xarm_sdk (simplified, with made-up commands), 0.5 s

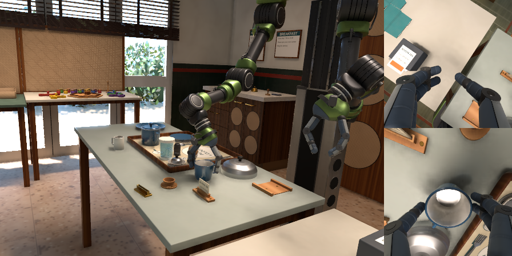R 576 30 50, 0 0 -100, 46 -89 0, 86, tips 0 -52 146, 12 51 147, -12 51 147. L 482 454 231, 37 22 -90, 50 -87 0, 26, tips 0 22 145, 12 -21 146, -12 -21 147. Base. Camera 1174 932 448, -50 -84 -23, -87 50 5
right.set_servo_cartesian([576.5, 29.8, 50.2, -180.0, 0.3, 27.1])
right.set_gripper_position(578)
right.move_thumb(0.0, -52.1, 145.5)
right.move_index(11.5, 50.8, 146.6)
right.move_middle(-11.5, 50.7, 146.6)
left.set_servo_cartesian([481.8, 454.1, 230.7, -179.8, -25.2, 29.9])
left.set_gripper_position(174)
left.move_thumb(0.0, 21.8, 145.5)
left.move_index(11.5, -21.1, 146.4)
left.move_middle(-11.5, -21.2, 146.5)
base.move(0.0, 0.0, 0.0)

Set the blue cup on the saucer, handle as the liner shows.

right.set_servo_cartesian([576.2, 30.5, 50.3, -180.0, 0.3, 27.1])
right.set_gripper_position(458)
right.move_thumb(0.0, -42.5, 145.5)
right.move_index(11.5, 41.5, 146.6)
right.move_middle(-11.5, 41.4, 146.5)
left.set_servo_cartesian([481.9, 454.1, 230.6, -179.7, -25.2, 29.8])
left.set_gripper_position(176)
left.move_thumb(0.0, 22.3, 145.4)
left.move_index(11.5, -21.8, 146.4)
left.move_middle(-11.5, -21.0, 146.6)
base.move(0.0, -0.2, 0.0)
